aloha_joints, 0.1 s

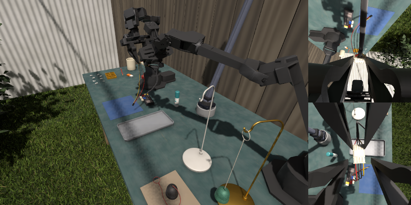R joints 43 -9 89 19 84 130, 284 -178 296, -2 41 -91, 100 5 0, 44. L joints 65 31 46 20 56 -26, 281 -138 295, 5 -77 -63, 100 6 1, 22. Camera 619 479 526, -44 -73 -53, -85 52 -1
[1.134, 0.538, 0.800, 0.343, 0.979, -0.450, 0.34, 0.742, -0.151, 1.560, 0.324, 1.463, 2.267, 0.67]

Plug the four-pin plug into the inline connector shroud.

[1.134, 0.538, 0.800, 0.343, 0.979, -0.450, 0.27, 0.742, -0.151, 1.560, 0.324, 1.463, 2.267, 0.67]
